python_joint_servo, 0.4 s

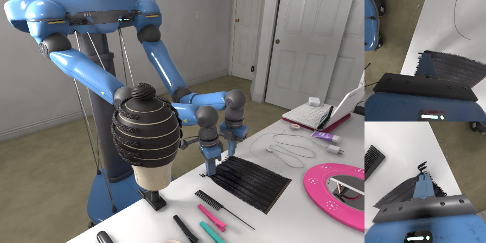R joints -25 55 40 3 -91 -41, 665 69 754, 4 8 -100, -92 40 0, 2. L joints -1 39 71 0 -111 -74, 649 203 767, 1 0 -100, 97 25 1, 0. Torso joints 504. Camera 1114 -410 1297, -70 55 -46, 63 77 -3
right.servo_j([-0.433, 0.956, 0.690, 0.059, -1.581, -0.720])
right.gripper.move(0.002)
left.servo_j([-0.022, 0.689, 1.245, 0.001, -1.930, -1.297])
left.gripper.move(0.000)
torso.move(0.504)

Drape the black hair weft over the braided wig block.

right.servo_j([-0.431, 0.957, 0.669, 0.061, -1.564, -0.723])
right.gripper.move(0.003)
left.servo_j([-0.013, 0.685, 1.240, 0.001, -1.926, -1.010])
left.gripper.move(0.047)
